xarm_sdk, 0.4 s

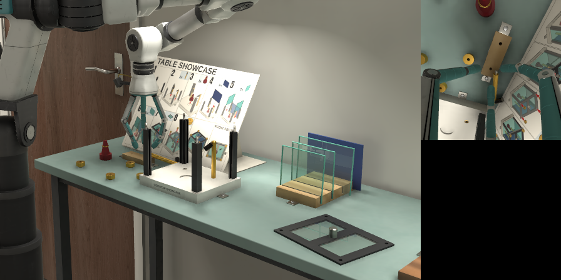R 425 -175 61, 0 0 -100, 83 -56 0, 42, tips 0 -28 200, 24 13 199, -24 14 200. Base. Camera -1341 -937 637, 91 29 -28, 31 -95 1
arm.set_servo_cartesian([424.5, -174.9, 60.6, 179.9, 0.1, 55.8])
arm.set_gripper_position(206)
arm.move_thumb(0.0, -27.8, 199.5)
arm.move_index(23.5, 13.5, 199.3)
arm.move_middle(-24.0, 14.2, 199.7)
base.move(0.0, 0.0, 0.0)

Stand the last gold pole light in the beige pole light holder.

arm.set_servo_cartesian([424.9, -175.6, 64.6, 180.0, 0.4, 51.0])
arm.set_gripper_position(188)
arm.move_thumb(0.0, -24.8, 199.5)
arm.move_index(21.5, 12.5, 199.3)
arm.move_middle(-21.0, 12.2, 199.7)
base.move(0.1, -0.1, 0.0)
